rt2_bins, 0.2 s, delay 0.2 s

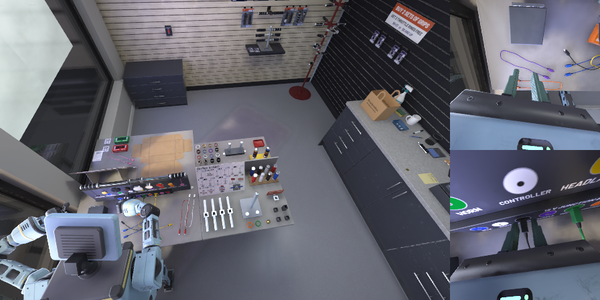R 608 47 52, 61 1 -79, 0 -100 -1, 26. L 411 317 246, 8 -2 -100, -19 -98 0, 26. Base. Camera -70 -601 1642, 56 -11 -82, -15 -99 3

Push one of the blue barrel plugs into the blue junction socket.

0 125 128 132 128 128 128 195 128 128 128 128 128 128 196 128 128 128
